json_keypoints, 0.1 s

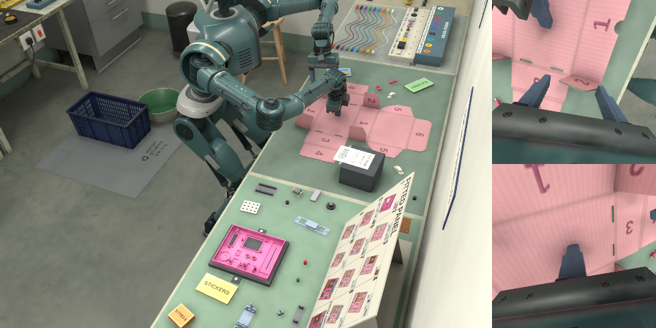R 466 8 15, 1 36 -93, 0 93 36, 0. L 382 104 67, 15 -14 -98, -99 -1 -15, 79. Base. Camera 791 -1419 1082, -34 66 -67, 91 40 -6
{"right": {"points": [464.8, -35.5, 127.1, 466.4, -1.7, 11.5, 466.4, 16.9, 18.7]}, "left": {"points": [364.6, 120.9, 184.2, 333.4, 103.4, 59.5, 431.2, 104.5, 74.1]}, "base": [0.0, 0.0, 0.000]}

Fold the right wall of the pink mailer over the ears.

{"right": {"points": [465.7, -33.7, 109.5, 466.0, -1.5, -6.6, 466.0, 17.3, 0.4]}, "left": {"points": [379.5, 122.0, 194.1, 353.5, 104.3, 68.4, 449.7, 106.3, 86.3]}, "base": [0.3, 0.0, 0.000]}
